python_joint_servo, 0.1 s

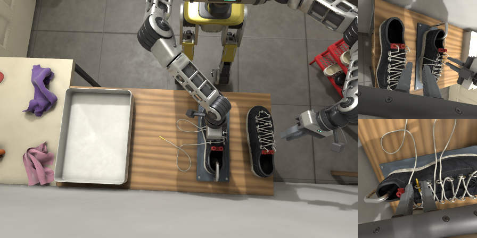R joints 115 3 -125 65 -66 63 143, 583 -22 986, 29 0 -96, -96 -1 -29, 16. L joints 108 46 -96 70 -60 72 17, 587 223 1095, 29 -50 -81, -17 -87 47, 20. Torso joints 386. Base. Camera 687 -129 1866, -18 -2 -98, -5 100 -1
right.servo_j([2.000, 0.056, -2.177, 1.137, -1.158, 1.100, 2.503])
right.gripper.move(0.016)
left.servo_j([1.884, 0.805, -1.671, 1.214, -1.044, 1.262, 0.302])
left.gripper.move(0.020)
torso.move(0.386)
base.move(0.000, 0.000, 0.000)

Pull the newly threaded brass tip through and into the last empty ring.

right.servo_j([2.004, 0.074, -2.180, 1.152, -1.161, 1.097, 2.498])
